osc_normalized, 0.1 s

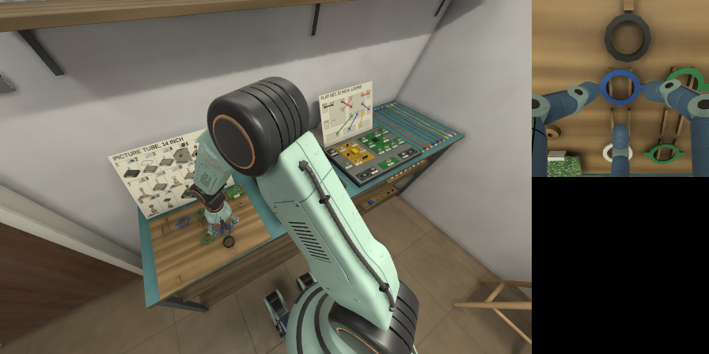R 392 185 63, -1 0 -100, 49 87 0, 48, tips 0 -31 147, 28 16 147, -28 16 146. Base. Camera 42 175 739, 56 -29 -77, -46 -89 0

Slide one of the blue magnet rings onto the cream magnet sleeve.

[0.001, 0.001, -0.057, 0.012, -0.007, 0.014, 0.32, 0.000, 0.000, 0.000, 0.000, 0.000, 0.000, 0.000, 0.000, 0.000, 0.000, 0.000, 0.000]
